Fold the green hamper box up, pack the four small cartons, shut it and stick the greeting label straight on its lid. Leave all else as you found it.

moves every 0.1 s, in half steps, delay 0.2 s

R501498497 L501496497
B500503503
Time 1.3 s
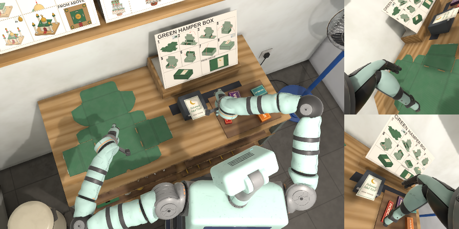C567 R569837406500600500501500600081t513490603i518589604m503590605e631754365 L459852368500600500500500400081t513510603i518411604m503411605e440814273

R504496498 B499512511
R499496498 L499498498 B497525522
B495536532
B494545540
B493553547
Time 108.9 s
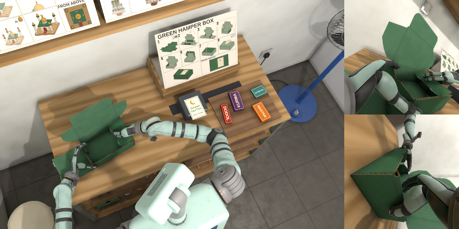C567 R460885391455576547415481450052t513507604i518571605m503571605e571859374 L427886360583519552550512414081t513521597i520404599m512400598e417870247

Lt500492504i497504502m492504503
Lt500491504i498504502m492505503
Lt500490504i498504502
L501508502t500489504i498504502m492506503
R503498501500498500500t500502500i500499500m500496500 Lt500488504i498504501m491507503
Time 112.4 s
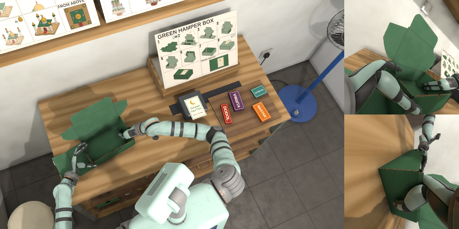C567 R464894394465577554417500445017t511525603i517555605m503553605e570857376 L427886360583519552551512415081t512516601i517414605m513402601e417870247

Rt503508498i500496499
Rt503508499i500498500m500496499
R499500503500500500500t503507499 L499500503500500500500
hold
hold
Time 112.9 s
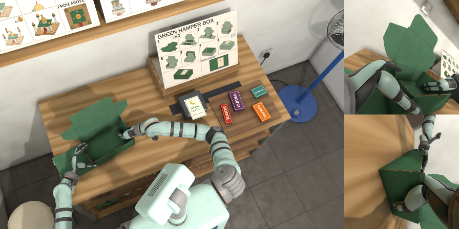C567 R464895393466578553416501445017t510523604i517554604m503552605e569857376 L426886360583519552550513415081t512516601i517414605m513402602e417870248

Rt502508498 L502502499
Rt502510498i500495499m500494498
R501502502501500502500t502515496i500492498m500492498
R501502502502500504500t504528489i500484494m501488495
R503502501t505533484i499481491m501486493
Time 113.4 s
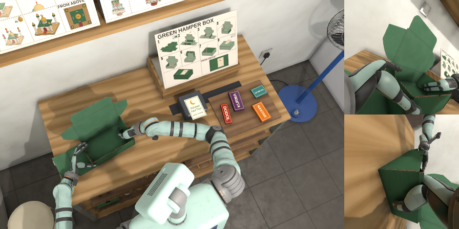C567 R464894393466578553416501445017t511523604i517554605m503551605e569857376 L426885360583519552551514415081t512517600i517414605m510403602e417871248

R504502503502500504500t505535483i499481491m501486493
R504502503t505534483m500486493
Rt505535482i501482492m500486493
R504502503t505535481m501485493
R504500503
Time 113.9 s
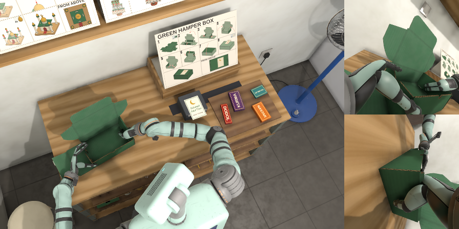C567 R464894394466577554416501446011t511526603i517550603m502549605e570857375 L426885360583519552551514415081t512517600i517414605m510403602e417871247

hold
R504500500
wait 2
R503504501t504532484i497485493m496486492
R501510502t503528487i497487495m496487493
R502518504t503526489i498490496m497489494
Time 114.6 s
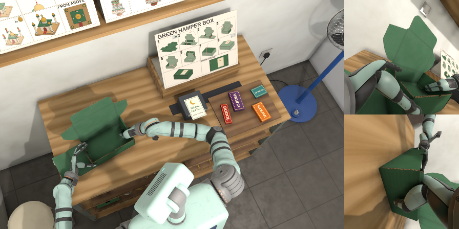C567 R464894394466576555415501447009t512527603i520549603m508548605e570857375 L426885360583519552551514415081t512517600i517414605m510403602e417871247

R502524504t503524490i499491496m498490495
R503532505t504523491m499492496
R503538505t504522492
R500500504500500500500t505522492i500493497 L500500504500500500500
R500502504500500500500
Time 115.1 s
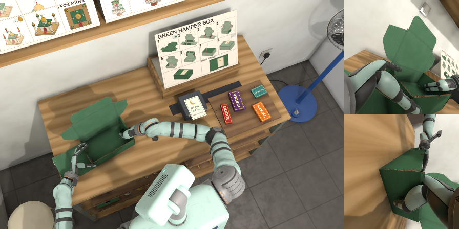C567 R464895394467577554415501447009t510526603i517548603m503547605e569857375 L426885360583519552551514415081t512516601i517414605m509403602e417871248

R497504504
hold
hold
Rt505520493
R502504499500496504500t506527487i500488494m501490495
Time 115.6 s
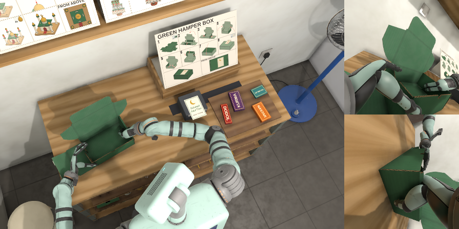C567 R464895394469579554414502448008t510527603i517548603m503547605e569857376 L426885360583519553550516415081t512516601i517414605m508405603e418871248

R502502499502494508500t507533482i500484492m501488494
R503500501504492509500t507534481i500483491m501488493
R504498500t507536480i500482491m502486493
R504498500
hold
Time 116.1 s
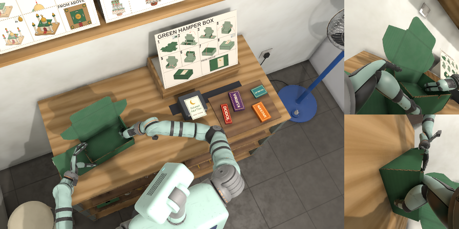C567 R464895394467578554416501446006t511527603i517546602m501546604e569857376 L426885360583519553551516415081t512516601i517414605m508405603e418871248

R504496500
hold
hold
hold
R502504499t505533482i500485492
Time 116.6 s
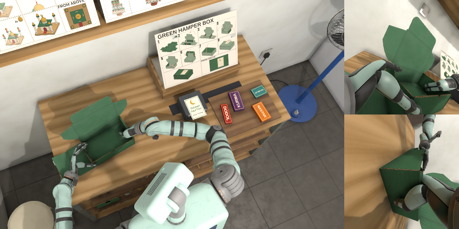C567 R465894395467577554416501446005t511528603i517545603m503545605e570856376 L426885360583519553551516415081t512516601i517414605m508406603e418871248

R502512499t504531485i500487494m501489494
R502518499t503529487i500489495
R503526501t505527487i500490495m501491495
R503532501t506527488i498491496m502492496
R504536503t506526489i499492496
R500500504500500500500 L500500504500500500500
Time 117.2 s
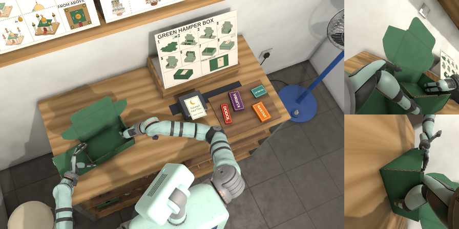C567 R464895394467578553415501447005t510527604i518544603m501544604e569856376 L426885360583519553551516415081t512515601i517414605m507405603e418871248

R500502504500500500500 L500500504
hold
Rt505524490
hold
hold
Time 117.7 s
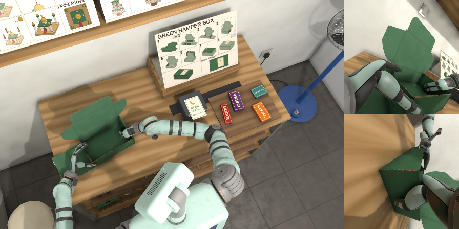C567 R464895395470579553415502448004t510528603i517545603m503545605e568856376 L426885361583519553550517415081t513516601i517414605m507406604e418872248

R501502497503494507500t504521492i500493497 L504500498
R498500496505492511500t502510497i500497498m501497498 L503498496
R498500496504494509500t500501500i500501500m500501500 L505498496
R497500495t499500499 L505498496
R496500495503496505500t499500499i500502500m499502500
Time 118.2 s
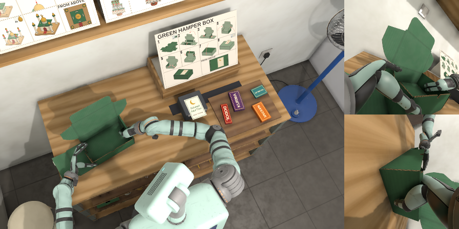C567 R464895395466578553416501446005t510527604i517544602m503544604e569856376 L426885360583519553550517415081t512516601i517414605m507406604e418872247

R496500495t500501499i500502500m500502500 L503498496
Rt500500499i500504500m500504500
R498500496t501499500i500510502m500509500
Rt502500500i500512502m500509500 L502500499
Rt503501500i500512502m501506500
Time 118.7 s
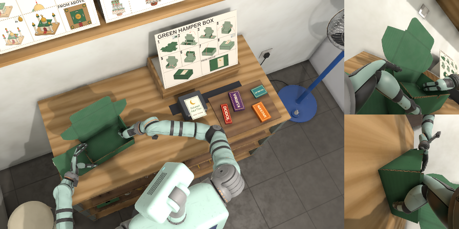C567 R463894394464577553417499444014t510521604i517548603m503548605e569856376 L427884360583519553551516415081t512516601i517414605m506406603e418872246

Rt503502500i500509501
Ri500503501
Rt501501500i500496500m500501500
Lm498503501
L501498502t501501499i501492496m498499499
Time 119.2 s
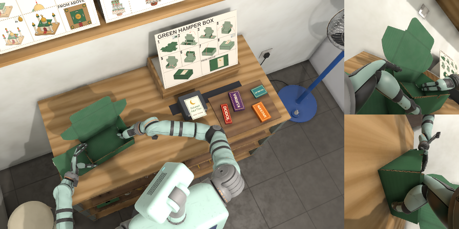C567 R463894394463576553417499444028t512520604i517564605m503557605e569856376 L427884360583519553551516415081t512516601i517414605m506406603e418872246

Rt501510499i500495499m500497500 L500496504t501506497i501486493m498494496
Rt502520495i500489497m500494498 L499494507t501508495i500484491m498491494
Rt503528490i500484495m501491497 L500494509t502508495i500488492m498492494
Rt503524492i500489497m501495498 L499496507t499505496i500492494m497495496
Rt502519494i500496499m500497500 L498498505t497502497m497497497
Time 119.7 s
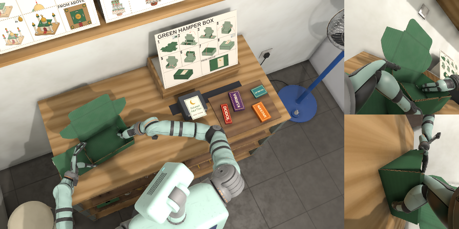C567 R463894394464577553417499444021t512522604i517556605m503555604e569856376 L426884360583519553551516415081t512521598i518404601m506400600e418871247

Rt501513496i500503501m500501501 Lt497501498i500498498m496498498
Rt501509498i500506502m500502502 Lt500499499
Rt501507498i500506501m500503501 L504498503t501499500i500503501m498499499
Rt500505499i500505501m500503501 Lt502494504i500506503m499502501
Rt500504499i500502500
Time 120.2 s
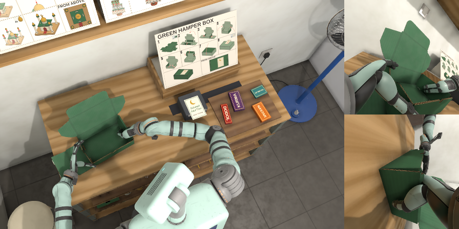C567 R463894394465577554416500445016t513523604i518552604m504551604e569857376 L426884361583519553550516415081t511528592i518397596m504395595e417871248

hold
Rt500504499m500501500 Lm499502501
Rt500503499i500501500
hold
Rt501505499 Lt501496502m499502501
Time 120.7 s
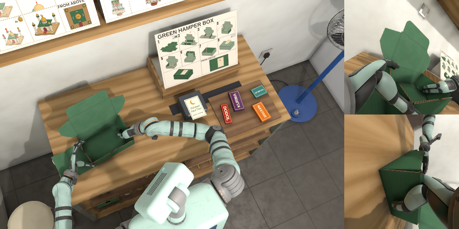C567 R463894394464576553417499444022t512521605i518557605m504554605e569857376 L426884362583519553550516415081t512525594i518403598m504396595e417871249

Rt501507499i500498500m500499500 Lt500496502i500502501m499503502
Rt501511498i500495500m500498500 Lt500496502
Rt501513497i500494499m500497499 Li500502501
R502500499t502523493i500489497m500494498 Lm498503502
R503502501502502504500t504535484i499482493m500491496 Li500501501
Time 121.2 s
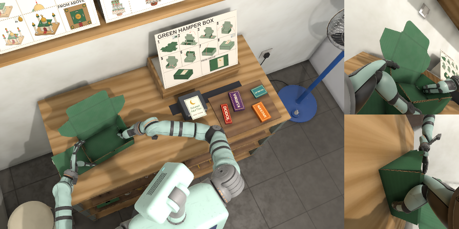C567 R463894394464577553417499444022t512521604i518556605m504554605e569856376 L426884362583519553550516415081t512522596i518404599m505397597e417871249

R505502502t505539480i499481492m500490496 Lt500499501i500499500m498502501
R504500500t505539479i499485493m500491497 Lt500500501
R504500500 Lt500501499i500498499m498501500
R504498500i501489495 Lt500501499
R504496498t506536479 Lt500501499
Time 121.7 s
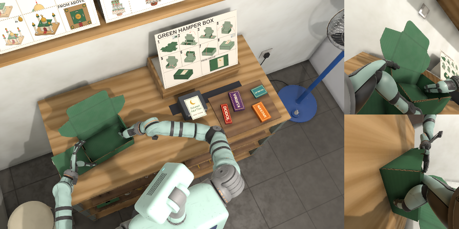C567 R464894395466577555415501447005t512528604i516545602m504545602e569857376 L426883362583519553550516415081t513521597i518404600m505398597e417871249

R504496498501494506500 Li500499500
Rm501494496 Lt499501500m498500501
hold
Rt505534479
hold
Rm500493496
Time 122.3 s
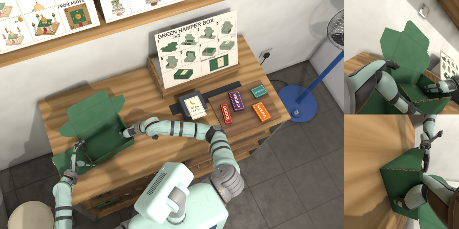C567 R464894395467577555415501447003t513529603i516545602m504546602e570857376 L426884362583519553551516415081t513523596i518402599m506398598e417871249

R501502497t503529485i501492497m499495498
R501510497t502524488i501495498m499496498
R502518499t502521490i500498499m499498499
R502526499t502519492i500499500
R503532501t503518493i500498499m501500500
R503536501t503517494
R504536503t504516494i500499499
